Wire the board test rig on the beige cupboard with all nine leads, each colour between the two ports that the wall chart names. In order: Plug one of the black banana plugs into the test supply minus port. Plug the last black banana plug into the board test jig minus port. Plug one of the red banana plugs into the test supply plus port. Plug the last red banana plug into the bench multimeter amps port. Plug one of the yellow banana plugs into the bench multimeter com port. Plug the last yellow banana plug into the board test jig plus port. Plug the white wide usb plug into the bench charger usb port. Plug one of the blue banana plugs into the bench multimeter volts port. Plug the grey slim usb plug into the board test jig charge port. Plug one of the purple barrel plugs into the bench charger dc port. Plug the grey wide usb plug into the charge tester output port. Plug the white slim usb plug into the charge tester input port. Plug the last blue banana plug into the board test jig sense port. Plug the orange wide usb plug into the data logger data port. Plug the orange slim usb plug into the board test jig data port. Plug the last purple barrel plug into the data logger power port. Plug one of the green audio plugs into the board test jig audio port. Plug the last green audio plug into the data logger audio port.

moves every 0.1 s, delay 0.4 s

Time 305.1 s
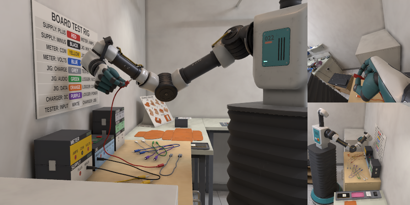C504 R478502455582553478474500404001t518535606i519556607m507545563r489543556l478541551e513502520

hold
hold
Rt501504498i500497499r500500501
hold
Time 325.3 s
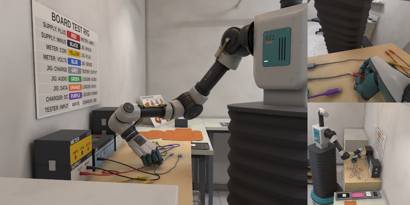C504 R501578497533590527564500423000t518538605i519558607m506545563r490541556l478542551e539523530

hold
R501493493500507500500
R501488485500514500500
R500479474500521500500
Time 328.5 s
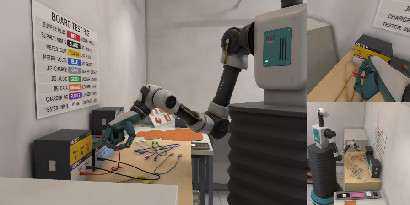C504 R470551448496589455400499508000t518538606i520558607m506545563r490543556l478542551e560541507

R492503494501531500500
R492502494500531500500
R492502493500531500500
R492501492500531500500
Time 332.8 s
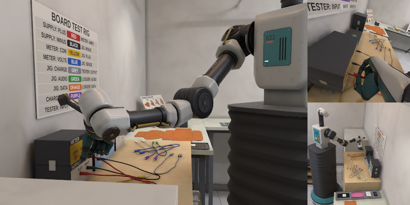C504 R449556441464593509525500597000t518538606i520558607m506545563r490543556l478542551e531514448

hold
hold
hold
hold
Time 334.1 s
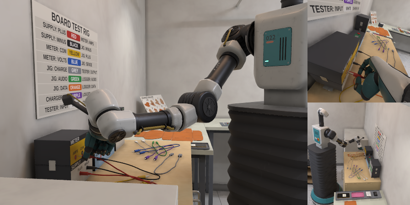C504 R449556440460591507518500598000t518538606i520558607m506545563r490543556l478542551e534517449

R503498499
R508498499
R512498498
R515498498
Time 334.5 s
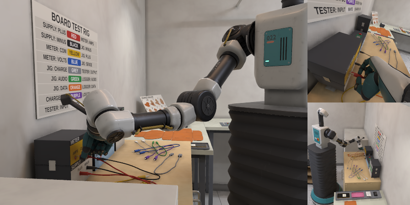C504 R448556440459591507517500599000t517538605i520558607m506545563r490543556l478542551e532516449

R515497498
R514498498
hold
R504499499
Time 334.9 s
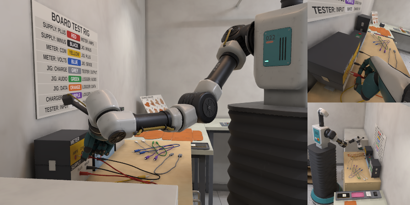C504 R449556440459591507517500599000t517538606i520558607m506545563r490543556l478542551e534518449

hold
hold
R492499502
R484499504500499500500
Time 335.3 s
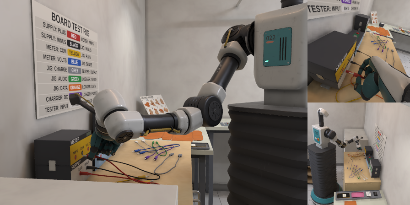C504 R454555439459591507517500599000t518538606i520558607m506545563r490543556l478542551e538520449

R481499504
R487499502
R494498501
R498497500500500500500
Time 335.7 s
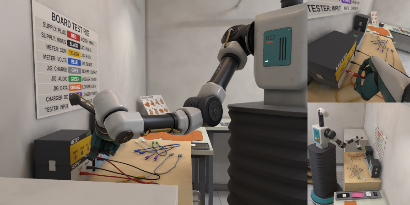C504 R453556439459591507517500599000t518538606i520558607m506545563r490543556l478542551e537520449

hold
hold
Rt503508497
R500497500500500500500
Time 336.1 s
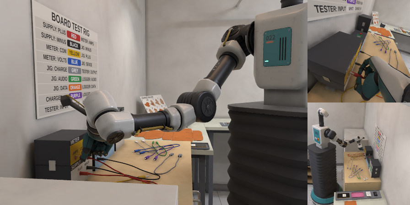C504 R448556441460591507516500599000t517538605i520558607m506545563r490543556l478542551e533517450

R504498500500500498500
R505499500499501496500
R505501500499501495500
R503500500499501496500
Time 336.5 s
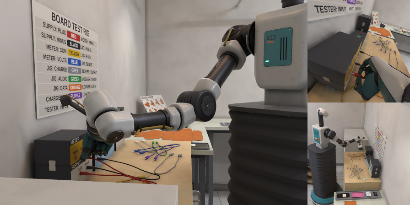C504 R448556441460591507516500599000t517538605i520558607m506545563r490543556l478542551e532516449

hold
hold
hold
hold
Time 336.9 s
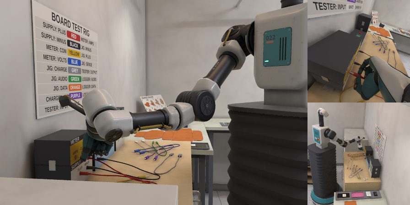C504 R448557441464593506517500599000t518538606i520558607m506545563r490543556l478542551e532516449

hold
R500499500
R498499500
R497498500
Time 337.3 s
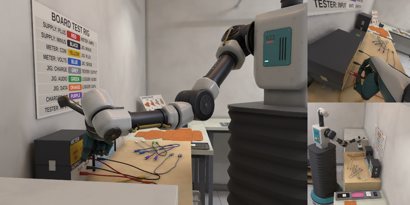C504 R449557441466594506517500599000t518538606i520558608m506545563r490543556l478542551e531515449

R496498501
hold
hold
hold
Rt503513492i502487492r500500501
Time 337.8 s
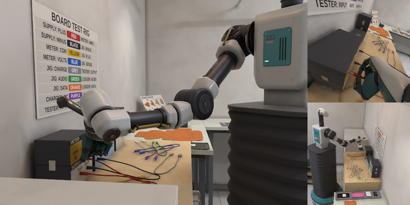C504 R448557441466594506517500599000t518538606i520558608m506545563r490543556l478542551e531514449

R500498500t504518489i503483489
Rt504518488
Ri504483488
R499497501r500500499
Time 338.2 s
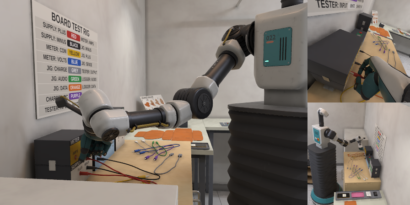C504 R447557441466594506517500599000t518538606i520558608m506545563r490543556l478542551e530514449

R498497501
R496497501
R496497501
R495496501
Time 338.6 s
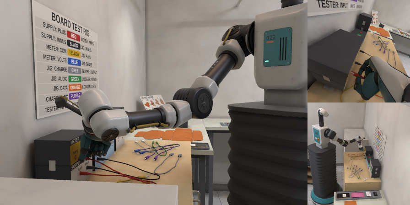C504 R447557441466594506517500599000t518538606i518558607m506545563r490543557l478542551e530514449

R494496501
R495496500
R494496500
R494495500
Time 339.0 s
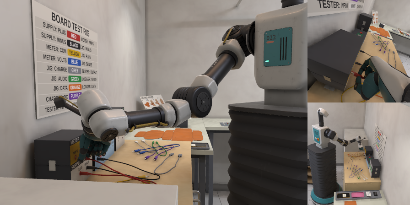C504 R446557441466594506517500599000t518538605i518558607m506545563r490543556l478542551e529513449

R493495500
R494497500
R494499500
R494498500
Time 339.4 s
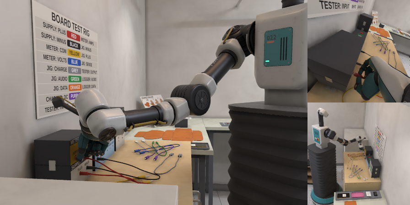C504 R445557441466594506517500598000t517539605i518558607m506545563r490543556l478542551e528511449

R494497501
hold
hold
hold
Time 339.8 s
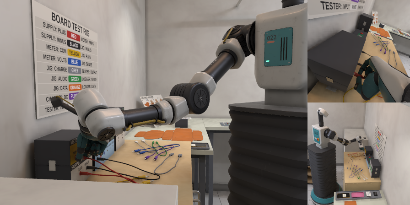C504 R445557441466594506517500598000t517539605i518558607m506545563r490543556l478542551e527510449

hold
R500497499t503509496i502490495
R501497499t500501500i500499500
Rt500498500i500502500
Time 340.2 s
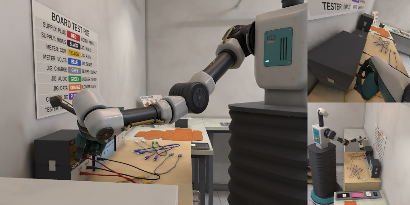C504 R444557441466594506517500598000t517539605i518558607m506545563r490543556l478542551e526510449

R501498499t500496501i500504500
hold
R503497499t500498500
R505493499t500498500m500499503r500499502l500499501
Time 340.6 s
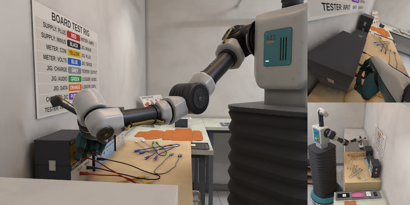C504 R444556441465594506517500598000t517538606i518559608m506545563r490543556l478542551e527510449

R506489499t500498500m500500506r500497503l500500503
R509486499t501498500m500498507r500498506l500499503
R512484498t501498500m500500506r500499504l501498506
R519484497m500500505r500500503
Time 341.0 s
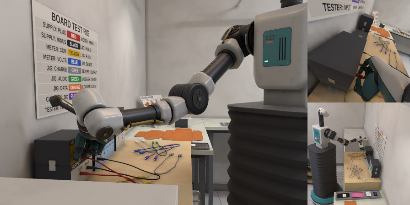C504 R443556441466594506517500598004t517535606i518562608m506545563r490543556l478542551e527510449

R525486497500499500500r500500502l500500503
R523491499500493501500m500500502r500500502l500500502
R517495502501486503500m500500501r500500502
R513496505501479504500r500500502
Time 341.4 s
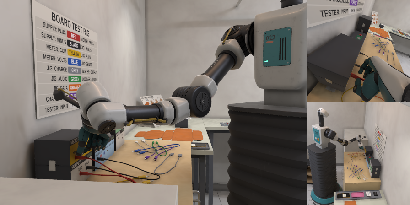C504 R447552440465594506517500599005t518532606i518562608m506543571r490541561l478540556e529513449

R514496507500474505500r500500502
R514496507500470504500r500500502l501499501
R513496507500469504500
R512496506500469503500
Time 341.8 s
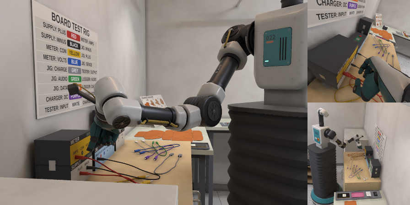C504 R454549440463593502506500600006t518532606i518562608m506543574r490540564l478540559e537520450

R512496505499469502500
R512496505499469502500
R511496505499469501500
R511497506500469501500
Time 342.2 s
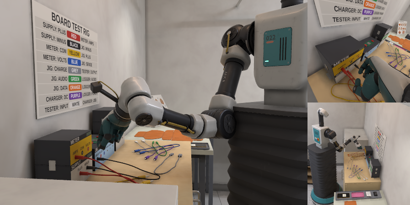C504 R458548442461591487468500595006t518532606i518562608m506543574r490540566l479539560e551532457

R510497505500469501500
R511497505500469501500
R511497504500469500500
R511498504500469500500
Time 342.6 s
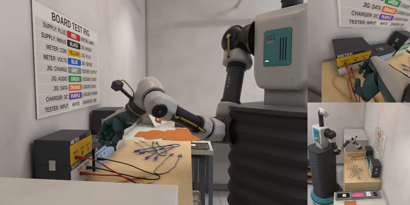C504 R462547444468590471433500574006t518532606i518562608m506543574r490540566l479539560e561538466

R511499504500469500500
R511501504500469500500
R512502503500469500500
R512503503499469500500
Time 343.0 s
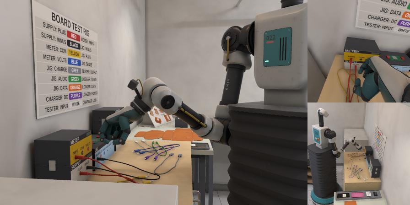C504 R467546445482590461409500542006t518532606i518562608m506543574r490540566l479539560e563542480

R513505503499469499500
R512507502499469499500
R512510501500469500500
R511513501500469500500
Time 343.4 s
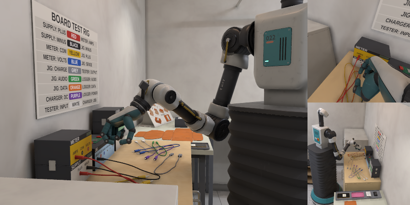C504 R471547447498590457400499502006t518532606i518562608m506543574r490540566l479539560e559542501

R510516500500469500500
R509518500500469499500
R508518499500470499500
R507517499500470499500
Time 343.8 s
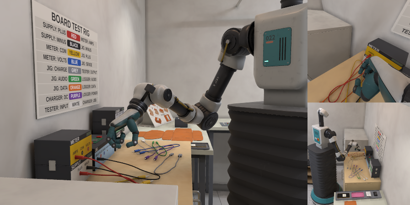C504 R477551448516590460407499462006t518532606i518562608m506543574r490540566l479539560e553534523

R507516498500470500500
R507515498500469500500
R507513498500469500500
R507512498500468500500
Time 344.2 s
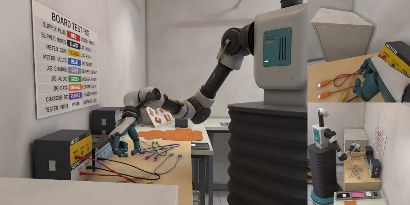C504 R481558448531590469430500429006t518532606i518562608m506543574r490540566l479539560e546528529

R506511498500469500500
R506510498500469500500
R506509498500469500500
R507508498500471500500
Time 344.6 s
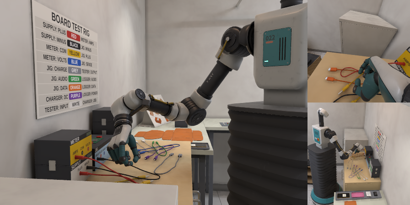C504 R484564448541590484463500407006t518532606i518562608m506543574r490540566l479539560e540529521

R506507498500474500500
R505505499500480501500
R504503499500486501500
R503501500501493501500
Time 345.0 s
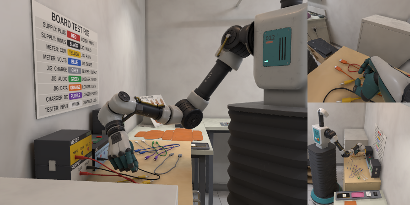C504 R486568449544590501503500400006t518532606i518562608m506543574r490540566l479539560e534529507

R502500500501497500500
R501499500
hold
hold
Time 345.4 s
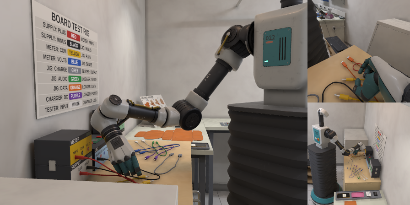C504 R487571448542590511527499404006t518532606i518562608m506543574r490540566l479539560e531529497

R508506501500499500500t500497500i499503500
R515514503500497500500
R519520505500496500500
R517520504500497501500
R512517503500498501500
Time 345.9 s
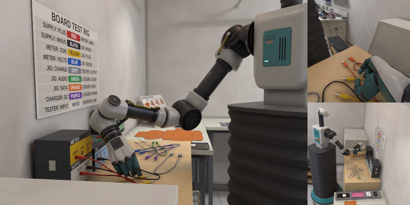C504 R487571449542590512528500404006t518532606i518562608m506543574r490540566l479539560e530529495

R507513502
R503506501
R502503501
hold
